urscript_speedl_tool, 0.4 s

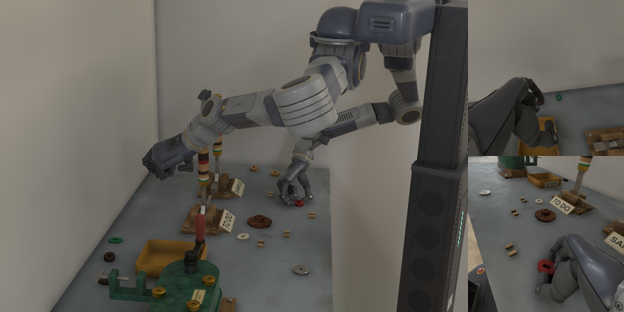R 199 783 1727, 24 86 -44, -88 0 -48, 13, tips 17 27 106, 17 66 108, 7 43 68, -10 40 61, -21 39 55. L -148 559 1418, -4 87 49, 100 0 9, 24, tips 17 -20 106, 17 -74 108, 7 -44 74, -10 -40 66, -22 -39 60. Base. Camera 782, 0 34 94, 100 -1 0

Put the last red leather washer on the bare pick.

speedl(in_tool([0.006, 0.000, -0.010, 0.00, 0.00, 0.00]), a=5) # right
rq_move(255) # right
set_thumb([0.000, 0.000, 0.000]) # right
set_index([0.000, 0.000, 0.000]) # right
set_middle([0.000, 0.000, -0.011]) # right
set_ring([0.000, 0.003, -0.006]) # right
set_little([-0.001, 0.003, -0.006]) # right
speedl(in_tool([0.000, 0.000, 0.000, 0.00, 0.00, 0.00]), a=5) # left
rq_move(190) # left
set_thumb([0.000, 0.000, 0.000]) # left
set_index([0.000, 0.000, 0.000]) # left
set_middle([0.000, 0.000, 0.000]) # left
set_ring([0.000, 0.000, 0.000]) # left
set_little([0.000, 0.000, 0.000]) # left
set_base([0.000, 0.000, 0.000])
